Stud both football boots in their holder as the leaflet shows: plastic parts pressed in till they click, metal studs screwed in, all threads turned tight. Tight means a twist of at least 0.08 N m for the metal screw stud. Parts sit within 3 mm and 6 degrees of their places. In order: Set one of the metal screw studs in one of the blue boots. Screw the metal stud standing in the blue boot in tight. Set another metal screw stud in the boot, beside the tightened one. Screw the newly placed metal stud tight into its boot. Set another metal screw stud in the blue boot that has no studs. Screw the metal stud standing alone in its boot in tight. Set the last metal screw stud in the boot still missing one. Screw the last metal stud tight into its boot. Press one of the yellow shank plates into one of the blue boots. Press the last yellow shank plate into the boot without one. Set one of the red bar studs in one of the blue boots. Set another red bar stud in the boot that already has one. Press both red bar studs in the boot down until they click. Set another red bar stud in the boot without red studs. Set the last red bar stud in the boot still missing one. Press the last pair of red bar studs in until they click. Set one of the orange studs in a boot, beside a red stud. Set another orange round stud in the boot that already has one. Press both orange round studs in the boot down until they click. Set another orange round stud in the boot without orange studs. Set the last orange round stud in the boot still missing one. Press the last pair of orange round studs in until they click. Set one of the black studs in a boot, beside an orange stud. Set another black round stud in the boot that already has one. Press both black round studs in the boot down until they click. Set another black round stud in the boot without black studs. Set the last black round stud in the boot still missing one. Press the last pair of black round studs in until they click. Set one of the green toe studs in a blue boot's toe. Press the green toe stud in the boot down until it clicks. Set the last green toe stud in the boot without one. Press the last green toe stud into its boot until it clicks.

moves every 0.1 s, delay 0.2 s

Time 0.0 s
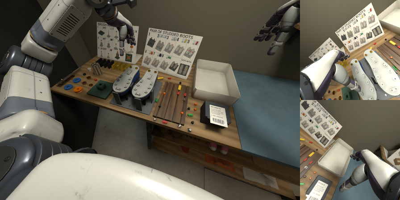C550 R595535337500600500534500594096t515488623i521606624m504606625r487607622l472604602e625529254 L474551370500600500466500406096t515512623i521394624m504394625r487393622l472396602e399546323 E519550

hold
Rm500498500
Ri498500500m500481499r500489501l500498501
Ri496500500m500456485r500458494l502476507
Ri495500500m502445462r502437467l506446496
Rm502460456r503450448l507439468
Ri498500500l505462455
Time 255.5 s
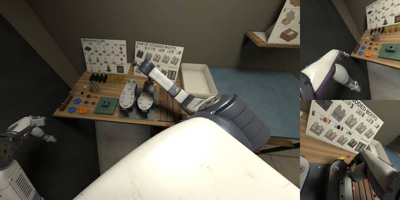C554 R503635389494600501560503580003t515534624i516559626m506545562r490543556l478542551e555616322 L389605286496598520568518429096t515512623i521394624m504394625r487393622l472396602e412626207 E460554

R500502499499501499500
R499502499499500499500
hold
Rt502507498i501493498
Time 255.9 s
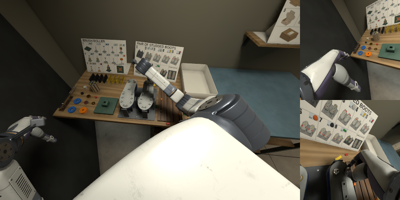C554 R502635389495600501567503574003t516534624i516559626m506545562r490543556l478542551e549617322 L389605286496598520568518429096t515512623i521394624m504394625r487393622l472396602e412626207 E460554

Rt500501500i500499500
R500501500t500498500i500501500
Rt500496500i499503500
R500501500499491500500t500495500i499504500
R500500500499471500500e531494499
R500500500500452499500t500499500i500503499m500500502r500499502l500499501
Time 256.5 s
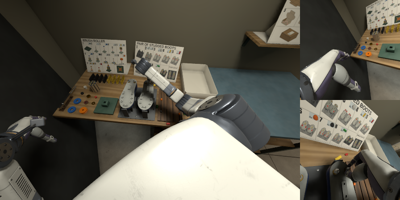C554 R502635389495600501567503575007t515532624i515562626m506545562r490543556l478542551e549617322 L389605286496598520568518429096t515512623i521394624m504394625r487393622l472396602e412626207 E460554

R501500500500442499500i500501499m500497504r500499504l500500503
R500500500500439500500m500500505l500499504
R499500500500439501500t500499500m500498505r500499506
R498500500500440501500t500499500m500500507l501498505
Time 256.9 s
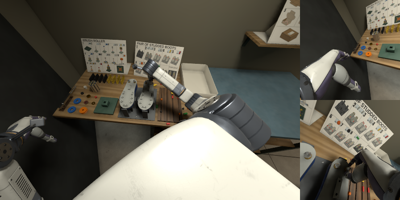C554 R502635389497600498520503598011t515529624i515565625m506544564r490542558l478541552e565613321 L389605286496598520568518429096t515512623i521394624m504394625r487393622l472396602e412626207 E460554

R499500500500441501500m500500505r500499504l501498503
R500499500500442501500i500499500m500501504r500500502l501499503e524464514
R500499500500444502500r500500502e516459521
R500499501500446502500m500500502e503468522
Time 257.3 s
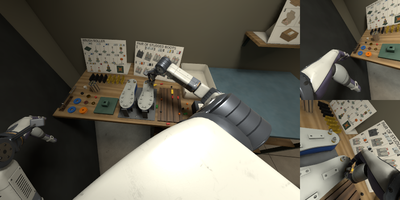C554 R502636388501600496443504582011t515528624i515566625m507543572r490541564l478539558e581602323 L389605286496598520568518429096t515512623i521394624m504394625r487393622l472396602e412626207 E460554

R500499502500446502500l500500501
R500500501500443502500
R499500500500442502500
R499500500500440502500
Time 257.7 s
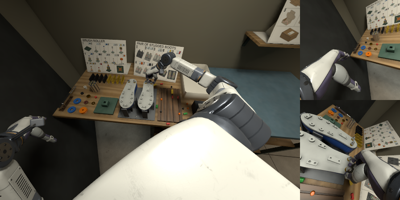C554 R502635389502600497401503513011t515528624i515565625m507543574r490541566l479539559e580591332 L389605286496598520568518429096t515512623i521394624m504394625r487393622l472396602e412626207 E460554

R499500500499440502500
R499500499499441501500
R499499499499457501500
R500499500500479500500
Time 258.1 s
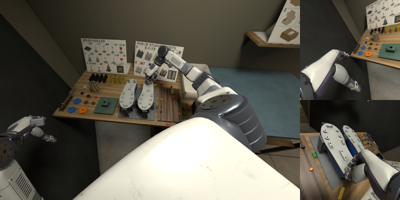C554 R502636389501600499415500447011t515528624i515565625m507543574r490541566l478539560e566591339 L389605286496598520568518429096t515512623i521394624m504394625r487393622l472396602e412626207 E460554

hold
hold
hold
Rt500505500i501495500
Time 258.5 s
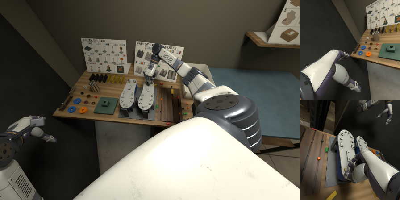C554 R502635389500600499441499419011t515528624i515565625m507543574r490541566l478539560e556589344 L389605286496598520568518429096t515512623i521394624m504394625r487393622l472396602e412626207 E460554

R499500500
Ri501495500
Rt500499500i500495500
Ri500495500
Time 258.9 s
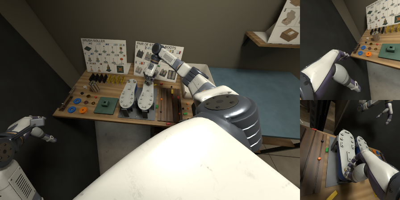C554 R502635388500600499441500419006t515531624i516562625m507543574r490541566l478539560e556589344 L389605286496598520568518429096t515512623i521394624m504394625r487393622l472396602e412626207 E460554

Rt500504499i500497499
Rt500509498i501494497m500500498r500500498l501500499
Rt501513497i502490496m500500497r500500497l501500497
R501500500m500500497
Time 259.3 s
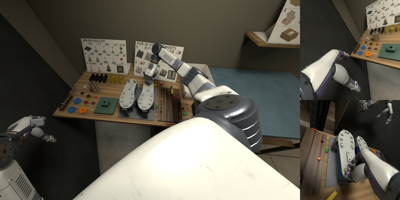C554 R502635388500600499441500419005t515531624i516559626m507543574r490541566l478539560e556589344 L389605286496598520568518429096t515512623i521394624m504394625r487393622l472396602e412626207 E460554

Ri502489497m500500497r500500497l501500497
R501500499500508500500m500500497r500500497l501501497
R500500500500529499500m500500497
R501500500500548499500m500500497r500500497l500500498
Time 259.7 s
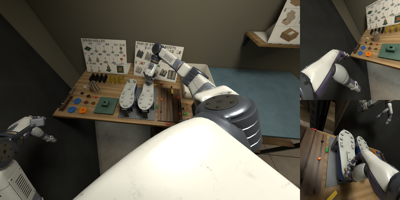C554 R502635388500600499441500419003t515533624i516559625m507543570r490541562l479539556e556589344 L389605286496598520568518429096t515512623i521394624m504394625r487393622l472396602e412626207 E460554

R501500500501558500500i501490496m500500497l500500498
R501500500501559500500e555500473
R500500500501558500500t504511496m500500497r500501497l500501498
R500500500501556500500e540493478
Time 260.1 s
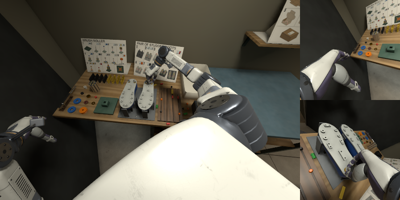C554 R502635389501600499405501470003t513533624i516558625m507544566r490540559l479540553e570592337 L389605286496598520568518429096t515512623i521394624m504394625r487393622l472396602e412626207 E460554

R499500499501555501500e524511476
R498500499501554501500t504512497i501491497m500501498r500501499l500501499e504533472
R499500499501556500500e490542474
R500500500501557499500
